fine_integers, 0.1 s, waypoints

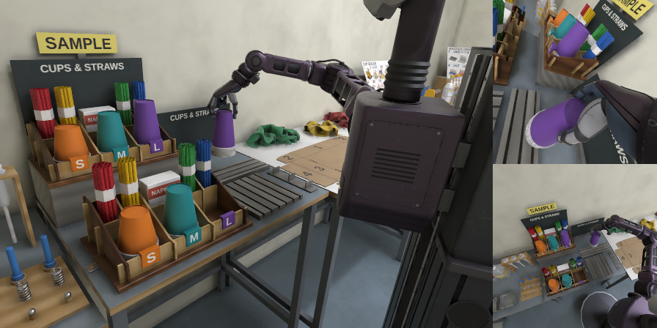R 526 -326 192, 1 -1 -100, 90 43 1, 53, tips 13 3 105, 20 68 106, 5 69 105, -8 35 49, -18 34 44. Base. Camera 127 613 452, 29 -87 -39, -94 -33 5
52556,-32612,19179,16704,26449,-34,5256,1265,309,10452,2026,6787,10553,530,6862,10543,-837,3508,4865,-1804,3418,4412,0,0,0

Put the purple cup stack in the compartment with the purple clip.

48824,-28559,20729,14742,27697,-24,3776,1244,1005,10477,1990,6398,10529,522,6574,10467,-880,3457,4900,-1774,3421,4403,31,-45,2
